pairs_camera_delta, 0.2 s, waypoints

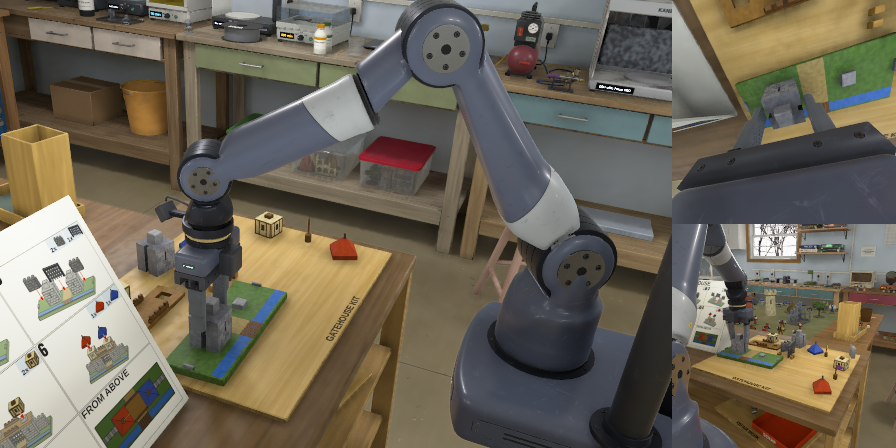R -187 128 931, -8 89 45, 30 -41 86, 56. Base. Camera 622, 7 -89 -45

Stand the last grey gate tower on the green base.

position x=+0 y=-30 z=-11 rotation rx=+0.0 ry=+0.2 rz=+0.1 | base forward=+0 left=+0 turn_left=+0.0
